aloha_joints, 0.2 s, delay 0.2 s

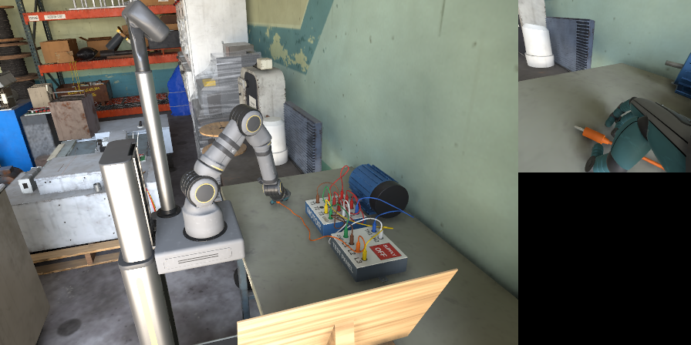R joints -15 37 9 129 137 34 -123, 389 266 8, -20 53 -82, 94 35 0, 19, tips 14 18 90, 14 61 91, 5 36 62. Torso joints 587. Base. Camera 39 -1062 764, 18 89 -41, 97 -23 -6
[-0.254, 0.648, 0.154, 2.243, 2.397, 0.596, -2.143, 0.23, 0.014, 0.018, 0.090, 0.014, 0.061, 0.091, 0.005, 0.036, 0.062, 0.587, 0.000, 0.000, 0.000]

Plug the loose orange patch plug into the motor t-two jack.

[-0.276, 0.695, 0.143, 2.219, 2.426, 0.615, -2.173, 0.23, 0.014, 0.018, 0.090, 0.013, 0.061, 0.091, 0.005, 0.036, 0.062, 0.587, 0.000, 0.000, 0.000]
